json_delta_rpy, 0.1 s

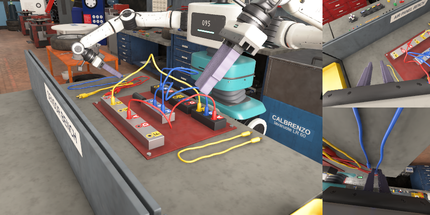R 345 -468 917, -77 15 -63, -19 -98 0, 13. L 483 383 1133, 51 -23 -83, -41 -91 0, 30. Base. Camera 890 839 1342, -49 -77 -41, -85 53 1

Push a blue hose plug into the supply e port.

{"right": {"position": {"x": 1.1, "y": 7.9, "z": 15.8}, "rotation": {"roll": -0.3, "pitch": -3.5, "yaw": 3.3}, "grip": 0.00}}
